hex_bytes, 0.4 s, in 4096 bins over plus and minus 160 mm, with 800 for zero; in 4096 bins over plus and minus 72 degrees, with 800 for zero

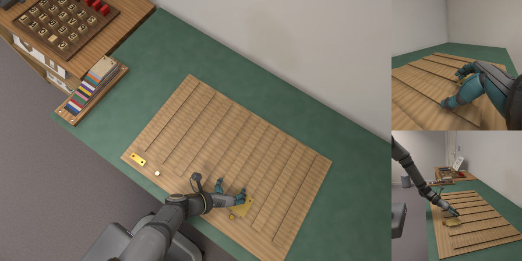R 146 807 106, 40 69 61, 88 -10 -46, 65, tips 13 0 105, 18 78 105, 4 79 105. Base. Camera 1702, 4 94 34, 100 -4 0

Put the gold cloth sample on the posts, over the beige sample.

7FD80E8008008008002EC80080080080080080080080080070B5187FE
